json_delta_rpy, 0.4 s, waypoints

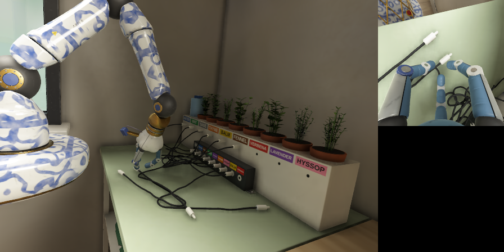R 401 63 42, -14 45 -88, 74 64 20, 28, tips 0 -22 146, 19 11 147, -19 11 146. Base. Camera 214 -677 321, 44 88 -17, 90 -43 8

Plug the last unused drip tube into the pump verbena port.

{"arm": {"position": {"x": -3.4, "y": 14.0, "z": -13.8}, "index": {"index_x": 0.6, "index_y": -0.1, "index_z": -0.5}, "middle": {"middle_x": -0.7, "middle_y": 0.2, "middle_z": -0.1}}, "base": {"forward": 0.0, "left": -0.1, "turn_left": 0.0}}
